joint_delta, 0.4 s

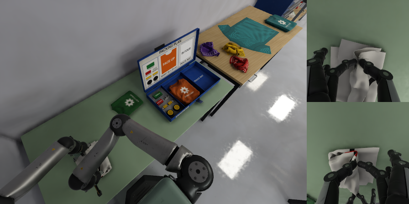R joints 89 -10 -108 96 -73 -15 106, 403 128 78, 19 5 -98, 0 100 5, 0, tips 0 -11 144, 23 78 145, 0 6 144, -23 78 145. L joints 95 18 -120 87 -59 -6 -111, 603 106 73, 21 2 -98, 0 -100 -2, 3, tips 0 12 143, 23 -78 145, 0 -9 145, -23 -78 145. Torso joints 776. Base. Camera 153 -86 1053, 38 -36 -85, -66 -75 3

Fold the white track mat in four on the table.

R483454493419512509469500t500507497i500500500m500493497r500500500 L491517490495516496478497t500486494m500520490r500500500 B500500500
